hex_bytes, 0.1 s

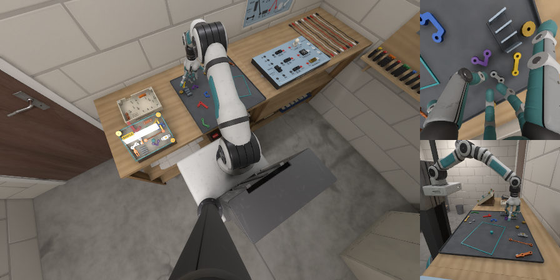R -121 765 772, -6 100 -4, -53 0 84, 26, tips 0 -21 147, 109 -35 133, 12 17 147, -13 17 147, -111 -36 131. Base. Camera 825, 0 93 36, 100 0 0

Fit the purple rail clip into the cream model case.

8117C880F7FF80082BD59800800800800800800800800800800800800800800800800800800
